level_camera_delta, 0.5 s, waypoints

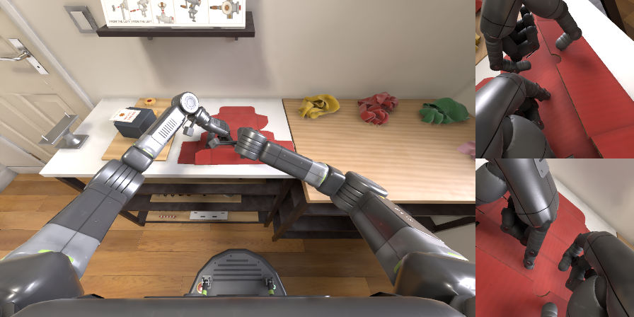R 19 503 430, 0 98 17, 0 -17 98, 26, tips 17 19 106, 16 76 107, 6 44 74, -10 40 66, -21 39 60. L -70 525 461, -1 100 1, -100 -1 -3, 72, tips 15 13 123, 14 -105 124, 6 -43 74, -10 -40 66, -21 -39 60. Base. Camera 537, 0 80 60, 100 0 0

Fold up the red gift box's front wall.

R559456457501509500499t499500500i500500500m500500500l500500500 L498515499498500503485t500495502i503500500m500499500r500500501l500500500
